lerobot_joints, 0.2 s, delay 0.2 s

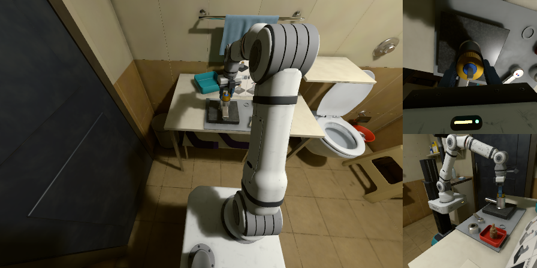R joints -6 29 89 0 62 167, 630 58 141, 1 0 -100, 32 -95 0, 49. Torso joints 379. Base. Camera -3 155 622, 59 4 -80, 7 -100 0
{"j1.pos": -5.7, "j2.pos": 28.8, "j3.pos": 88.7, "j4.pos": 0.1, "j5.pos": 62.2, "j6.pos": 167.2, "grip.pos": 45, "t1.pos": 379.4, "forward.pos": 0.0, "left.pos": 0.0, "turn_left.pos": 0.0}

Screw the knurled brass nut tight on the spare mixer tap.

{"j1.pos": -5.9, "j2.pos": 28.8, "j3.pos": 88.7, "j4.pos": 0.0, "j5.pos": 62.2, "j6.pos": 168.0, "grip.pos": 58, "t1.pos": 379.3, "forward.pos": 0.0, "left.pos": 0.0, "turn_left.pos": 0.0}
